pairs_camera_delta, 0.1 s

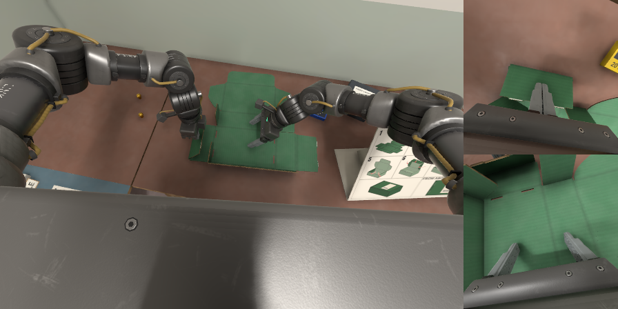R 78 -80 830, -57 28 77, 10 -91 41, 90. L -128 -69 787, 0 40 92, 12 -91 40, 0. Base. Camera 742, 0 -41 -91

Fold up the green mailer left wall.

R: position x=+0 y=+7 z=+12 rotation rx=-0.1 ry=+0.8 rz=-0.4 | L: position x=-25 y=+1 z=+15 rotation rx=-0.3 ry=+0.1 rz=+0.0 grip=+5 | base forward=+0 left=+0 turn_left=+0.0
